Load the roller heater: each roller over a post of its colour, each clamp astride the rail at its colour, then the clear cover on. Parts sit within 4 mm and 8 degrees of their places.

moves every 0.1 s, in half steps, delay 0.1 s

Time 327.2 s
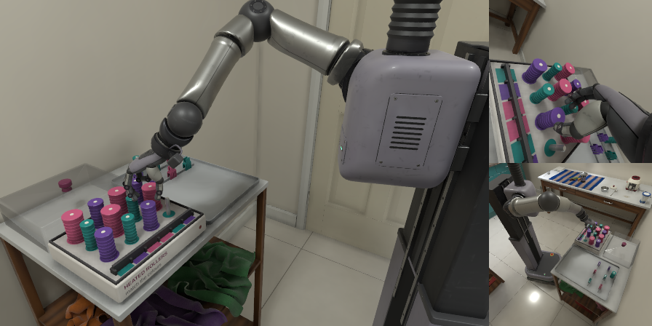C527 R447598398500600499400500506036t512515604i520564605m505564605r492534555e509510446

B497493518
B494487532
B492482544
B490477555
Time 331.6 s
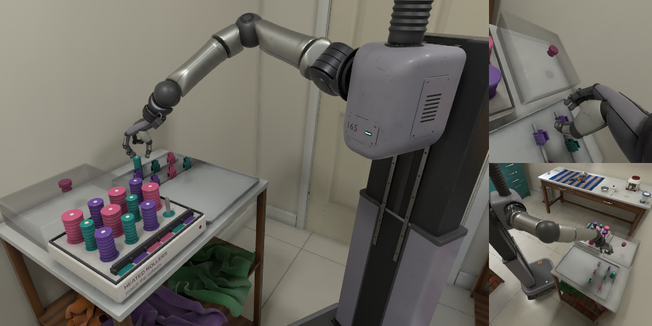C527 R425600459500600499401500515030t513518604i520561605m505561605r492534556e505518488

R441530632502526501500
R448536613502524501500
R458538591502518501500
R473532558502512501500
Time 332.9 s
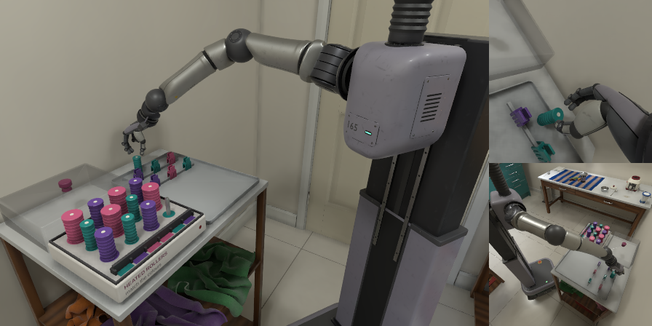C527 R413611485500600500406500533030t513518604i520561605m505561605r492534556e499528483

R501522498t500504500m500496500
R501512498i500496500m500496500
R503506499t500503500i500495500m500496500
Rt500498500m500496500
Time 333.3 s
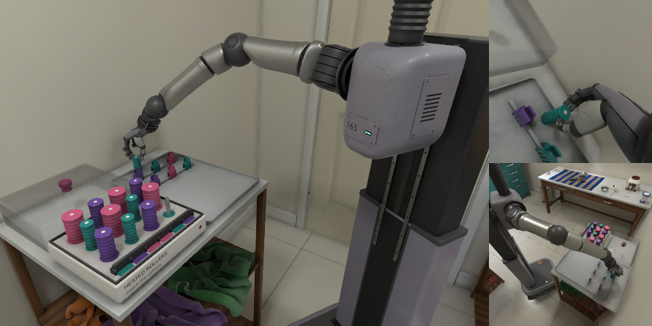C527 R412615485500600500406499534024t513521604i520558605m505557605r492534556e497530481

R503500499i500501500m500496500
Rt500504500i500499500m500499500
Rt501512498i500496499m500499499r500500498
Rt501515497i499494499m500498499
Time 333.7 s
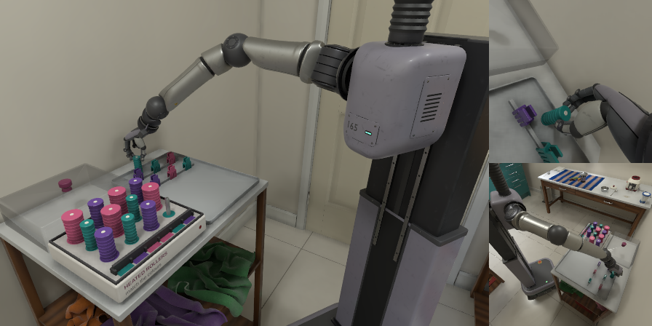C527 R412616485500600500406500534023t513519604i520556605m505554605r492534556e497530481

Rt501510498r500500497
Rt501510497i499493498m500496498
R503490499m500495498r500500498
R503474499t501512497i499491498m500493498r500500498
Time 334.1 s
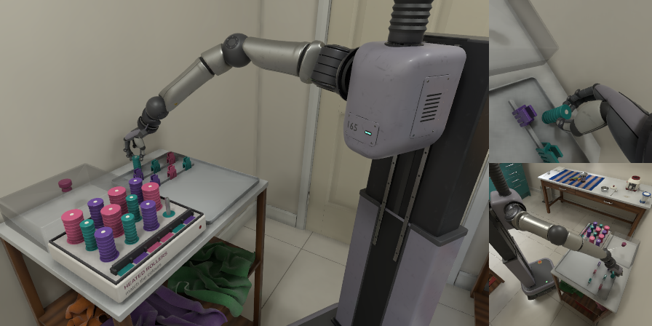C527 R412616485500600500406500534020t513523604i520556606m505555605r492534553e497530481

R505454496t501513497r500500498
R507434490500498500500r500500498
R519422469500494500500t502514496r500500498
R536422442500488500500r500500498
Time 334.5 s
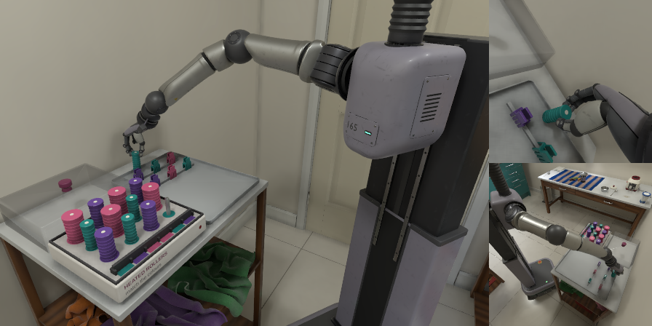C527 R412610485500600500406500534019t513522604i520554606m505554605r492534551e499527483

R551430414500482500500t502515496r500501498
R562440393500478500500i499492497
R568448382500476500500t502516495i499491497r500501499
R570452379500476500500t502517495m500494497r500501499
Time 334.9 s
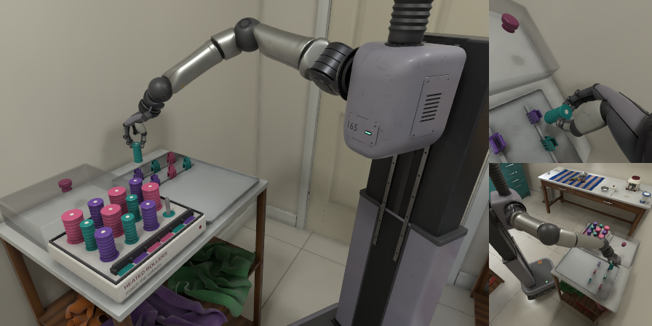C527 R419599474499600500403499526019t513523604i520555606m505553605r492534548e505520489

R571456377500474500500
R572458375500474500500r500501499e515478506
R572460375500474500500
R572462375500474500500
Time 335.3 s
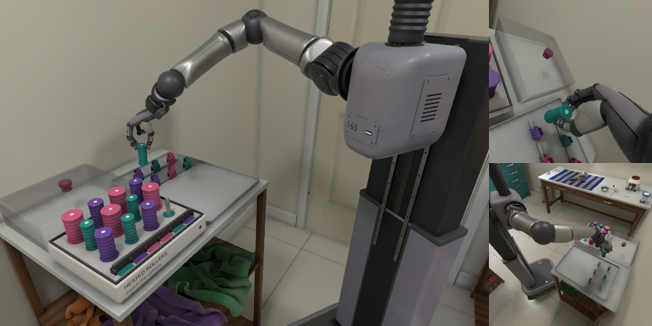C527 R430592454499600500401499512018t513523604i521554605m506554605r492536547e509516491

R573466373500474500500
R573470373500474500500
R573478373500474500500
R573488373498474499500e476470451
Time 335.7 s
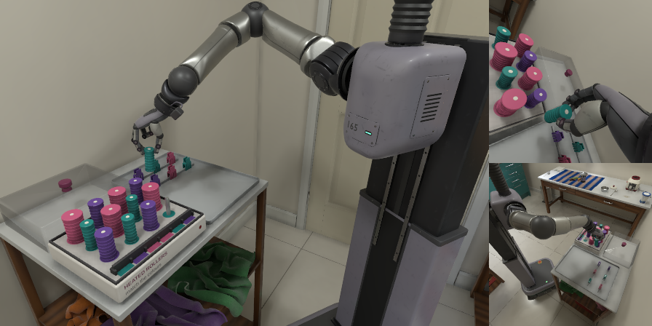C527 R441586434499600500400499498018t513523604i521554605m506554604r492536547e509510488

R566504386498476499500e471480448
R555522407498480499500e469492452
R538530437e473500461
R522528464500492500500e480506473
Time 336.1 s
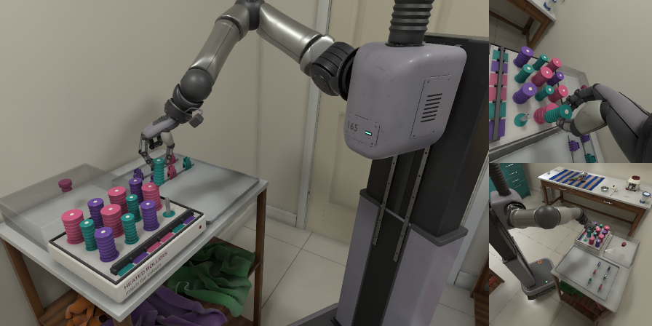C527 R452586416499600500401499485018t513523604i521554605m506554604r492536547e504506479

R511520483
hold
hold
hold
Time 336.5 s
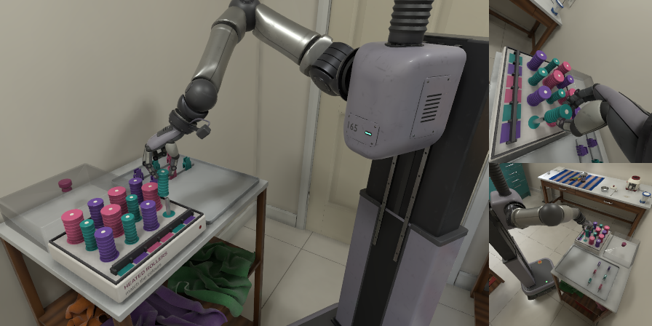C527 R454590411499600500402499481018t513523604i521554605m506554604r492536547e502507476

hold
R502496501498500492500t503516495i498491497m499494498
R502496501495500484500
R502498501493500483500
R503502499494500486500
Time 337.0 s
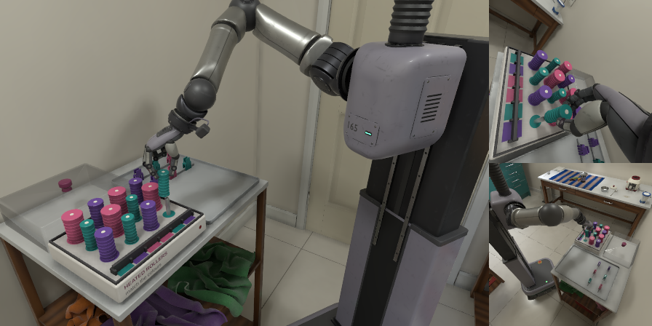C527 R454590412502600499402502481018t513523604i520555605m505553605r492536547e502506476

hold
R501502498
hold
hold
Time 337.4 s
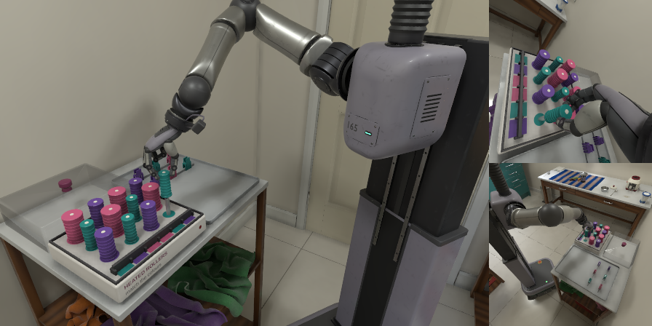C527 R455591412509600497402508481018t513523604i520555605m505553605r492536547e502507477

hold
R502502496499502497500
R502508496
R502514496
R503522499
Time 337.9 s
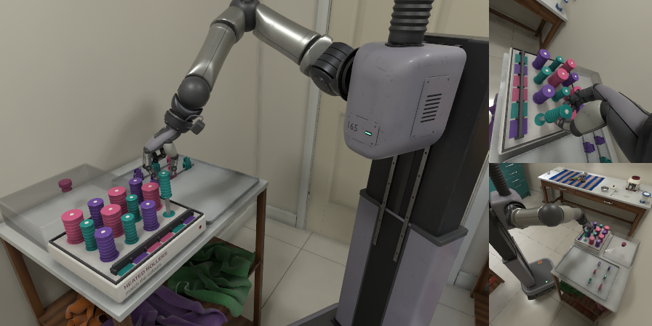C527 R455591411510599496402509482018t513523604i520555605m505553605r492536547e502507476

R503536499
R503548499
R503554499
R501550498
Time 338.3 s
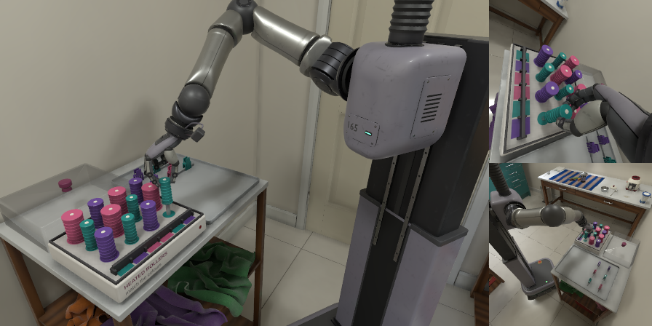C527 R455596411510599496402509482018t513523604i520555605m505553605r492536547e500509475

R501538498
R503526499t501512497i499492498m500496499
Rt500504499i500497499m500499499
R503506499t500499500i500501500m500501500
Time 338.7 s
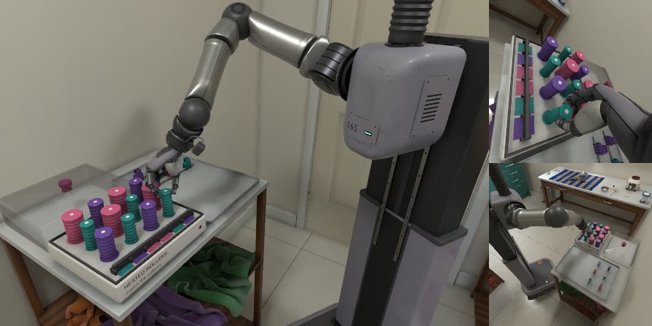C527 R455604411510599496402509482018t513523604i520555605m505553605r492536547e498512473

Rt500498500i500502500m500502500
Rt500497500i500503500m500503500
Ri500503500m500503500
hold
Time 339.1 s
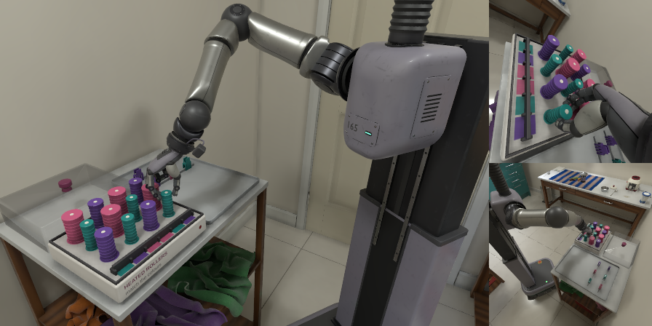C527 R455604411510599496402509482024t513520604i521557605m505556605r492536547e497512473

Rm500503500r500499504
Ri499501500r500498505
Rr500498506
Rr500499504
hold
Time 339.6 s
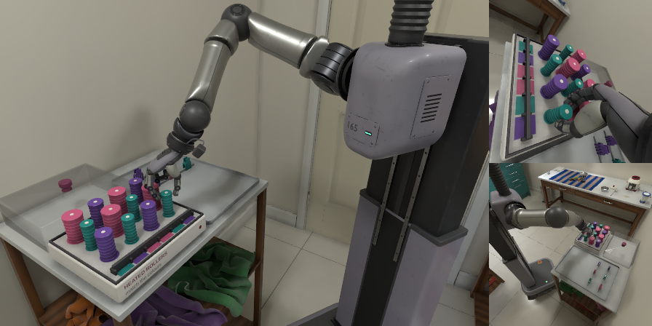C527 R455604411510599496402509482027t513519604i520560605m505559605r492534552e497512473

hold
R501488498
R501478498
R503468499
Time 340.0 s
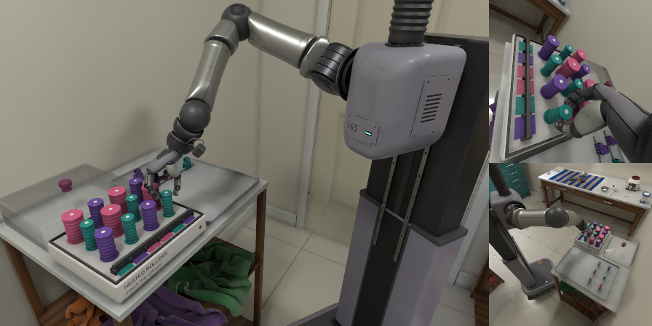C527 R455604411510599496402509482028t513519604i520560605m505559605r492534554e497512473

R503464499r500500501
R503468499m501501500e511490513
R501476498r500500501
Rr500500501
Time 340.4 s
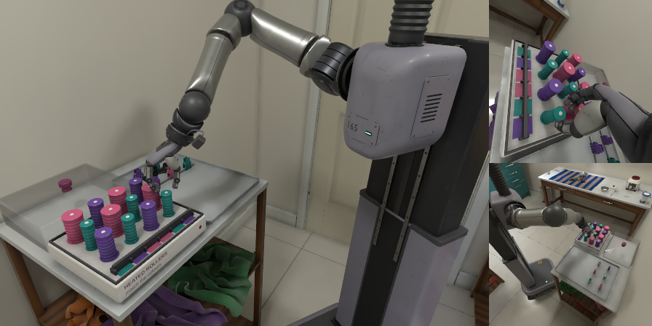C527 R455599411510599496402509482028t513519604i520560605m505560605r492534555e499510474

hold
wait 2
R503498499t500499500i500502500m500499500
Rt500493502i499509502m499491495
Rt500482501i497518501m499482483
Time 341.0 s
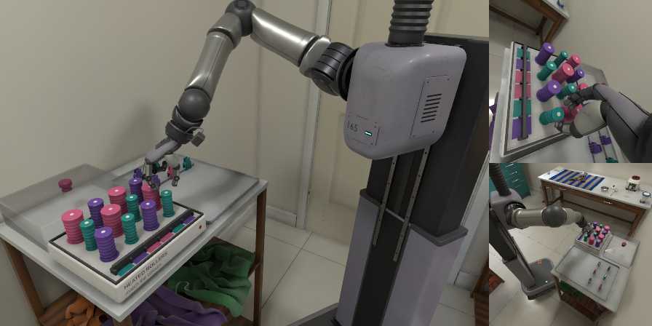C527 R455598411510599496402509482028t513519604i520560605m506560605r492534555e500509475

Rt500476500i495524499m499478467
Rt500477498i495520497m500485467
Ri498512497m500494479
Ri497505498m501498491
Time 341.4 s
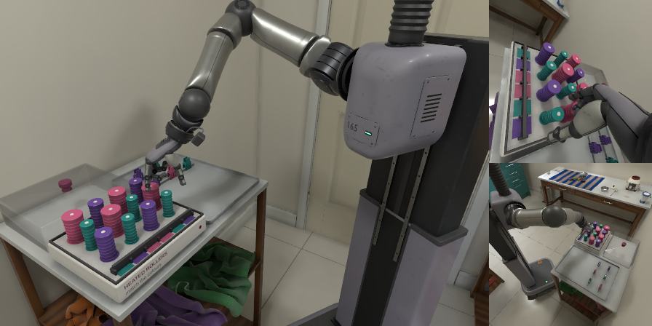C527 R455598411510599496402509482052t513496605i515584606m504537575r492534555e500509475

Rm501500495
hold
Rm500501497
R500496500t500509501i500495501
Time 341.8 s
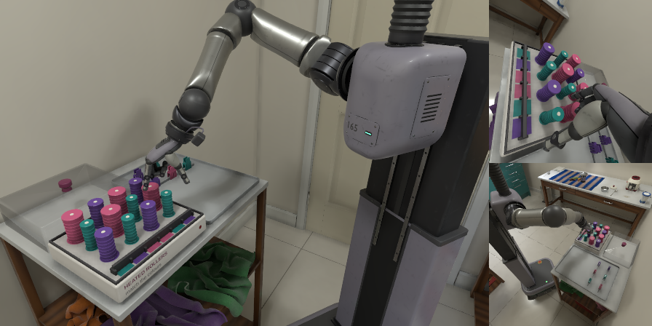C527 R455598411510599496402509482059t513490603i513588604m505536564r492534555e500509475

R498488508500502500500t500516501i500488501
R492482523501508503500t500515501i500488501
R481482556502516505500t500512500i500492499
R473486585503524506500t500513500i500492499
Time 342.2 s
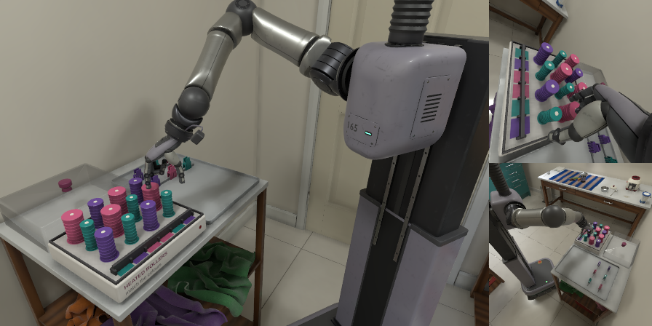C527 R454596413510599496402509483041t513503605i513576606m505537563r492534555e500509476

R464496610504530509500t500513500i500490500
R460504621506534510500t500512500i500488500e537534567
R457512627506534510500t500509500i500488500
R456516628506536510500t500499500i500498500
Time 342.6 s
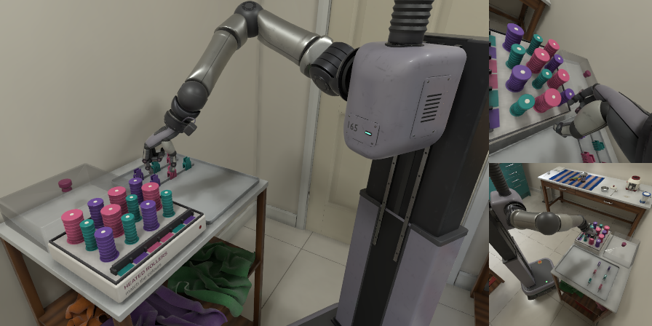C527 R449595428505600497400505498022t513517605i513566606m505537563r492534555e506512485

R456520628505536512500t500506499i501492499m500500498r500500499
R456522628505536512500t500499500i500498500m500500499r500500501
R457526627507534513500t501507499i501492499r500500499e524542536
R455528626508534511500t500501500i500498500m500500501r500500501e519540528
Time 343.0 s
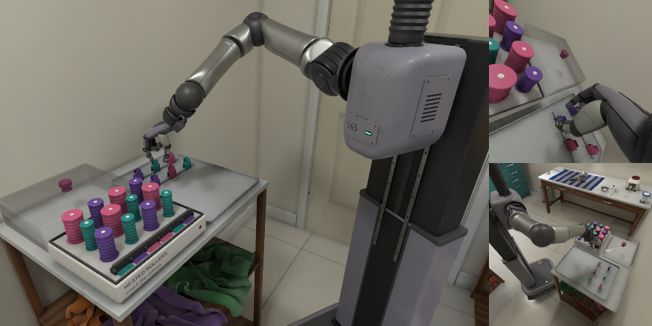C527 R441598449498600499402499518013t513521604i513558605m505537561r492534555e511518494

R455530626506534510500t500506499i500495499r500500499
R456534624506534510500t499499500i499501500r500500501
R458540620506534510500t500505499i500495499m500500499r500500499
R462546613506532510500t500498501i500502501m500500501r500500501
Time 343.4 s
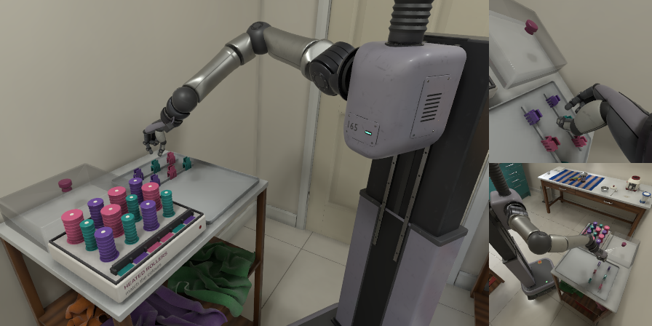C527 R433603470493600502407493536008t513525604i513554605m505537562r492534555e513524497

R470548590504526509500i500502501
R478546566503518506500m500500501
R486536538t500498500
R495524518501506503500
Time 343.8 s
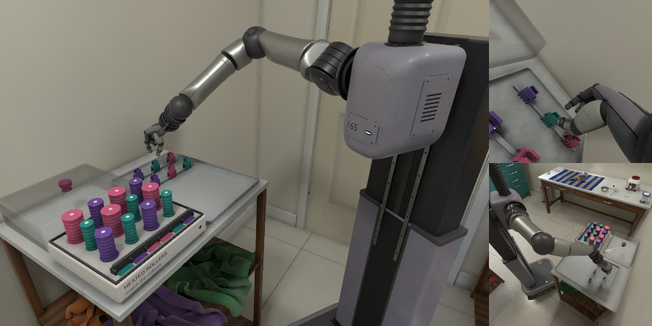C527 R428611486489599506414488549010t513523605i513556606m505537563r492534556e510527495

Rr500500499
R502504501
R500500500502500501500
hold
